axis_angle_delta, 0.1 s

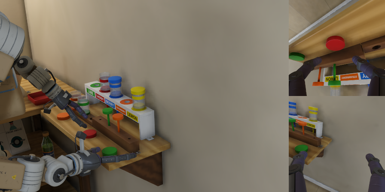R 329 -196 113, 94 26 -21, 29 -94 16, 126, tips 0 -74 146, 0 74 147. L 415 177 65, 54 -32 -78, 50 87 -1, 68, tips 0 42 146, 0 -42 147. Base. Camera -221 -1208 741, 52 78 -36, 82 -57 -4

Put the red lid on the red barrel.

right position: 0.0 0.0 0.0
left position: -0.2 -0.4 -0.9; rotation: 0.45 -0.65 0.61 0.8; gripper: 6.8; thumb: 0.0 0.0 0.0; index: 0.0 0.0 0.0
base: 0.0 0.0 0.0
